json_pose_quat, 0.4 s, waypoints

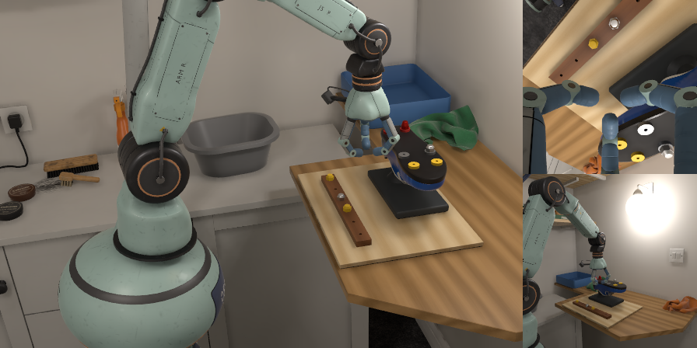R 409 126 1059, 1 0 -100, 90 43 0, 26, tips 0 -21 133, 18 10 132, -18 11 133. Base. Camera 184 -1139 1690, 0 89 -46, 100 -4 -7
{"arm": {"position": [0.409, 0.126, 1.059], "rotation": [0.003, 0.532, 0.847, 0.001], "gripper": 0.026, "thumb": [0.000, -0.021, 0.133], "index": [0.018, 0.010, 0.132], "middle": [-0.018, 0.011, 0.133]}, "base": [0.000, 0.000, 0.000]}

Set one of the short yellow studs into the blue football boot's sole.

{"arm": {"position": [0.371, 0.122, 1.001], "rotation": [0.002, 0.144, 0.990, -0.001]}}
